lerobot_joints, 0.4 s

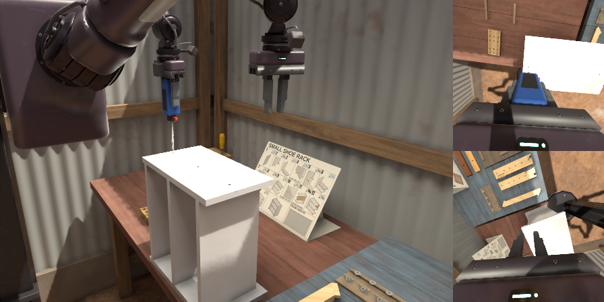R joints 145 48 -130 109 -83 33 -115, 445 -269 572, 0 1 -100, -97 25 0, 20. L joints 141 32 -118 126 -67 34 2, 373 111 537, 2 1 -100, 4 -100 0, 42. Torso joints 932. Base. Camera -59 -820 711, 54 79 -31, 83 -56 1
{"right_j1.pos": 144.8, "right_j2.pos": 47.9, "right_j3.pos": -130.3, "right_j4.pos": 108.6, "right_j5.pos": -83.4, "right_j6.pos": 33.3, "right_j7.pos": -115.4, "right_grip.pos": 18, "left_j1.pos": 140.9, "left_j2.pos": 32.5, "left_j3.pos": -118.3, "left_j4.pos": 125.8, "left_j5.pos": -66.8, "left_j6.pos": 33.7, "left_j7.pos": 2.2, "left_grip.pos": 38, "t1.pos": 931.6, "forward.pos": 0.0, "left.pos": 0.0, "turn_left.pos": 0.0}

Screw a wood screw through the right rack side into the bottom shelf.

{"right_j1.pos": 144.7, "right_j2.pos": 47.7, "right_j3.pos": -130.3, "right_j4.pos": 108.2, "right_j5.pos": -83.4, "right_j6.pos": 33.4, "right_j7.pos": -115.6, "right_grip.pos": 18, "left_j1.pos": 139.6, "left_j2.pos": 32.9, "left_j3.pos": -119.1, "left_j4.pos": 126.7, "left_j5.pos": -65.6, "left_j6.pos": 31.4, "left_j7.pos": 2.3, "left_grip.pos": 29, "t1.pos": 930.7, "forward.pos": 0.0, "left.pos": -0.2, "turn_left.pos": 0.0}
